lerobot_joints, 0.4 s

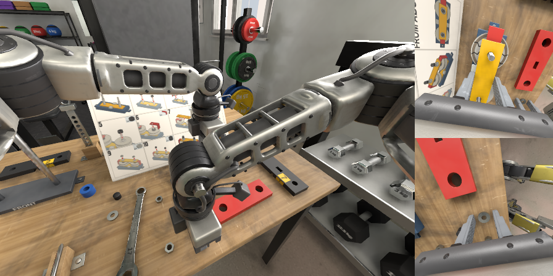R joints 105 8 -106 119 -83 71 -8, 275 20 12, 0 0 -100, -91 -42 0, 38. L joints 108 10 -106 80 110 -81 0, 468 1 83, 0 0 -100, -91 -42 0, 40. Torso joints 229. Base. Head 0 36. Camera 128 0 379, 81 0 -58, -1 -100 0
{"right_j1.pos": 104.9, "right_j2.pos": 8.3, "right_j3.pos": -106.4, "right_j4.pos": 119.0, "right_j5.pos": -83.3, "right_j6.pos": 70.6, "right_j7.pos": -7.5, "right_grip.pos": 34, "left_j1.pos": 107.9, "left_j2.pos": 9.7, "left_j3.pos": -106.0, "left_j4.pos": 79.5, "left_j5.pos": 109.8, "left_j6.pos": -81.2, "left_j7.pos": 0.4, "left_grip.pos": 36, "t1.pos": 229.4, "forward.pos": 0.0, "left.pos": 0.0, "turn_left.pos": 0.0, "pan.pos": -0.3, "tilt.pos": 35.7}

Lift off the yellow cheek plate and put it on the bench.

{"right_j1.pos": 107.0, "right_j2.pos": 9.1, "right_j3.pos": -103.5, "right_j4.pos": 119.1, "right_j5.pos": -79.7, "right_j6.pos": 72.7, "right_j7.pos": -8.5, "right_grip.pos": 34, "left_j1.pos": 112.5, "left_j2.pos": 11.0, "left_j3.pos": -104.2, "left_j4.pos": 79.4, "left_j5.pos": 113.4, "left_j6.pos": -85.2, "left_j7.pos": -0.8, "left_grip.pos": 27, "t1.pos": 229.5, "forward.pos": -0.2, "left.pos": 0.0, "turn_left.pos": 0.0, "pan.pos": -0.2, "tilt.pos": 35.6}
